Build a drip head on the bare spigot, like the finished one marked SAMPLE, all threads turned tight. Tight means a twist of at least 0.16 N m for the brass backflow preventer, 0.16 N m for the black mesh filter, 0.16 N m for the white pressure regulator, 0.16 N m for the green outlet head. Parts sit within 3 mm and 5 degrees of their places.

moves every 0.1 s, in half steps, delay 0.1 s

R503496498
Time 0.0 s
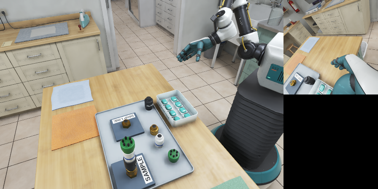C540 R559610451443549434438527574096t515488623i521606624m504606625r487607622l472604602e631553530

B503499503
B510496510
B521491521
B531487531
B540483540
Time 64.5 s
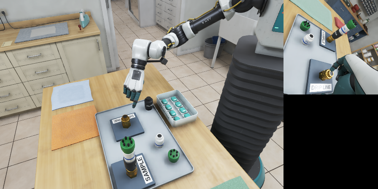C540 R494630401478597500503500400040t515509624i515585626m506543574r490540566l479539560e547588491

R534502540497420507500
R533504543497424507500
R537508550496434505500
R542512556495446503500
R538512551497468502500
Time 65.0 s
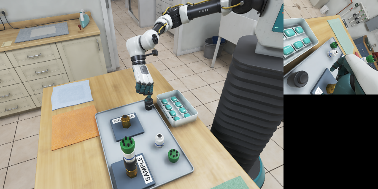C540 R502631409476596484558501418040t515509624i515585626m506543574r490540566l479539560e543572499

R530512535
R519508521502498499500
R512506511e487440470
Re493470483
hold
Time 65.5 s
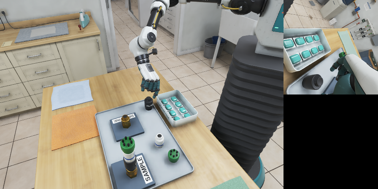C540 R508635416478595479569500428040t515509624i515585626m506543574r490540566l479539560e538544496

hold
hold
hold
R504506502e508546526
R504518502e519592543
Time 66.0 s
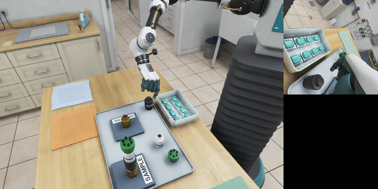C540 R508635417478595479569500427040t515509624i515585626m506543574r490540566l479539560e538542494

R504536502
R503544501
R503546498
R503536498
R502524499
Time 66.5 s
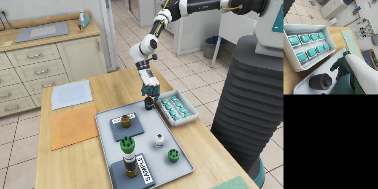C540 R509644417479595479569499428040t515509624i515585626m506543574r490540566l479539560e544567502

R502514499
R502506499
hold
hold
hold
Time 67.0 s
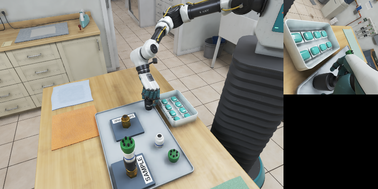C540 R508648417478595479569500427040t515509624i515585626m506543574r490540566l479539560e546575502

hold
hold
R501496497
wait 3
Rt500505500i500495500
hold
Ri500495500
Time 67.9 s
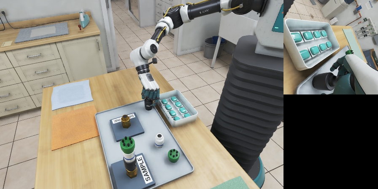C540 R508648417478595479569500427039t515510624i515584626m506543574r490540566l479539560e546575502

Rt500504500i500495500
Ri500495500
Rt500503500i500495500
Rt500504500i500495500
Rt500504500i500495500
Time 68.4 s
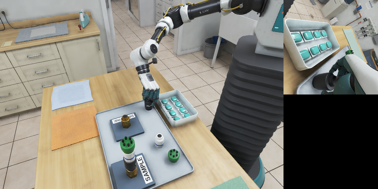C540 R508648417478595479569500427028t515516624i515575626m506543574r490540566l479539560e546575502

Rt500504500i500495500
hold
Rt501509499i501490498m500500498r500500498l500500498
Rt501516497i502484496m500500497r500500497l501500497
R502490499t501517496i502483495m500500497
R502474499t501519496i502482496m500500497r500500497l501501497
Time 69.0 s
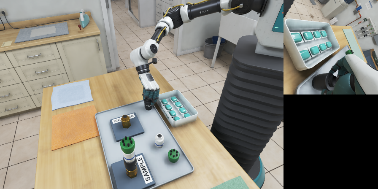C540 R508648417478595479569500427024t515519625i515571625m506543572r490540564l479539558e546575502

R497450492m500500497r500500497
R488422482501498502500m500500497l500500498
R476412470i502482495m500500497r500500497l500500498
R466422460500498500500
R462440453m500500497r500501497l500501498
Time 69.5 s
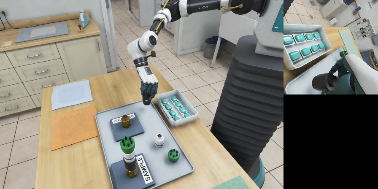C540 R506635414478595480569501428023t515519624i516571626m506543567r490540560l479540554e542566501

R456450443500498500500
R449460437
R446468432500498500500t502519496m500501498r499501499l500501498
R441478429
R439486425501498502500
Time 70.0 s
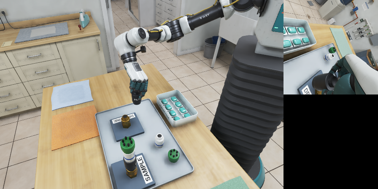C540 R492623399479595479571500429023t515519624i515570625m506544564r490541557l478541552e543589470

R450496435501498502500m500501499r500501499
R463502450
R478510474
R490508488
R499506498
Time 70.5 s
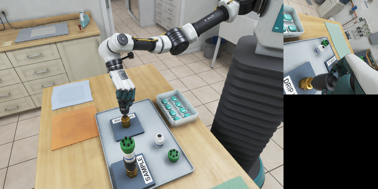C540 R482624386480596479571500430024t515519624i515570625m506545562r490542556l478542551e543585446

hold
hold
hold
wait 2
R504494502
R505494504
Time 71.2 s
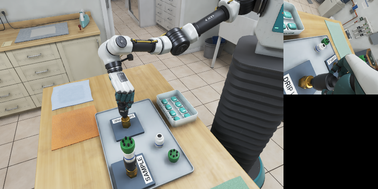C540 R481625386479595479571500430024t515519624i515570625m506545562r490542556l478542551e543585446

hold
hold
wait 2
R504500499
R506504498
R507508500
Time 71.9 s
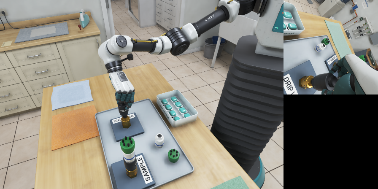C540 R481626386479595479571500430024t515519624i515570625m506545562r490542556l478542551e543585446

R507508500
R507508500
R506508498
R506508501
R506508501
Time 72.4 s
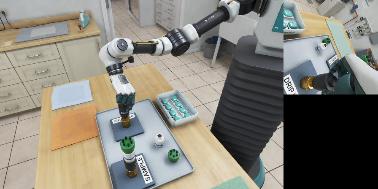C540 R482629386479595479571500430024t515519624i515570625m506545562r490542556l478542551e543586446

R504508502
R503508501
R503508501
R506508501
R506508501
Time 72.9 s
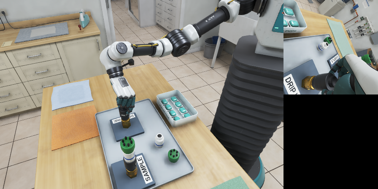C540 R482631386479595479571500430024t515519624i516570625m506545562r490542556l478542551e544587445

R503494501
R503494501
hold
hold
hold
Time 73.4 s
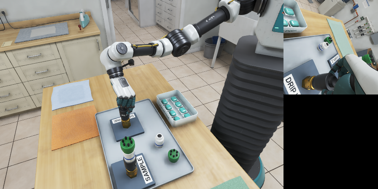C540 R482631386479595479571500430024t515519624i515570625m506545562r490542556l478542551e544587445

hold
R504496499500510500500
R504496499500526500500
R502498499500552500500
R503498498500574500500
R502496496498588501500
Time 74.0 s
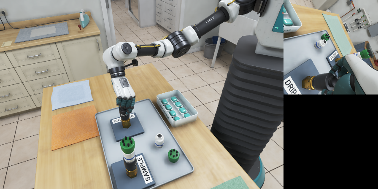C540 R482631385476596483559501419024t515519624i516570625m506545562r490542556l478542551e545591451

R502496496498594501500
R501496494498600501500
R501498494499604503500
R498496494499606503500
R497496495500610500500
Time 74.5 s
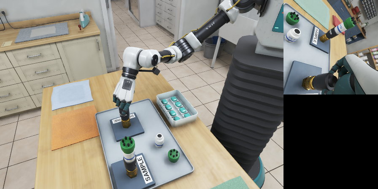C540 R482631385471595508475500403024t515519624i516570625m506545562r490542556l478542551e557607456

R495496496500614500500
R494498499501618502500
R496496501503616501500
R496496501503616501500
R497496502503608501500
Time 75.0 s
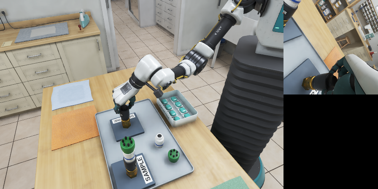C540 R481632385487596526410500456024t515519624i516570625m506545562r490542556l478542551e565608436

R498496504501590502500t502519496i501484496
R498496504501576502500
R499496503501566502500
R501494504500544500500
hold
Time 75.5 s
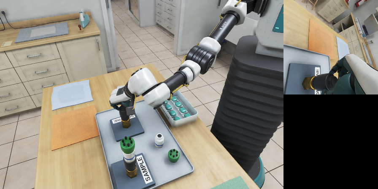C540 R481632386510595528406500534024t515518624i514570625m506545562r490542556l478542551e562589414

R502496503500504500500
hold
hold
hold
R503496501500496500500t501511498i501491498
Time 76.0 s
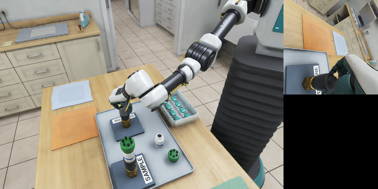C540 R481632386511595528408500538024t515518624i514570625m506545562r490542556l478542551e562588413

R504496502500492500500t500501500i500499500
R504496502500482500500t500498500i500502500
R506496501500468500500t500496500i500504500
R506496501498448501500t499493500i500510500m500499502r500499502l500499501
R507496503496434501500m500498507r500499504l500499503
